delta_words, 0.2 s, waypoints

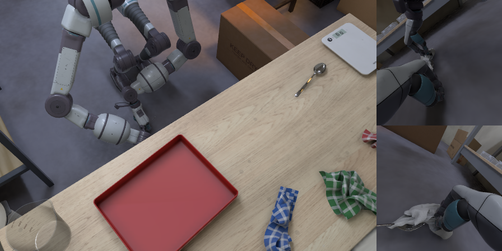R -131 1741 833, 0 100 0, 99 0 16, 0, tips 20 48 153, 30 65 156, 6 65 152. L -283 1770 1007, 1 100 0, -65 0 76, 0, tips 22 -49 152, 30 -65 154, 5 -67 154. Base. Camera 1790, 0 87 50, 100 0 0

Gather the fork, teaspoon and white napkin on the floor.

R right 2 near 11 tipaway 0t505534485i498474488m501496497 L away 1 ccw 1t508474489i499522489m501511494 B500500500
